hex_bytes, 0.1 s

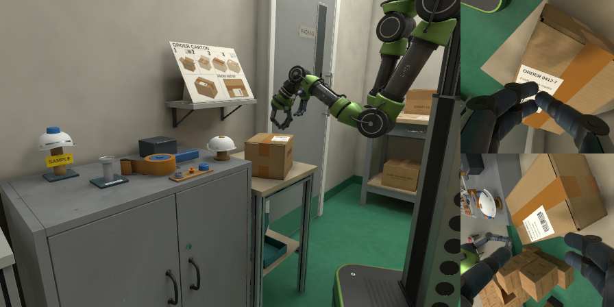R 331 140 1446, -53 67 -52, 48 75 47, 60, tips 0 -39 145, 12 38 146, -12 38 146. L 228 197 1248, 7 94 34, -100 7 2, 0, tips 0 6 145, 12 -7 146, -12 -5 146. Base. Camera 436, 0 25 97, 100 1 0

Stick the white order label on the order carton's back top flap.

80080080080080080086A8008008008008008008008008008367B371B800800800EB28007B87FF800849802800859809800800800
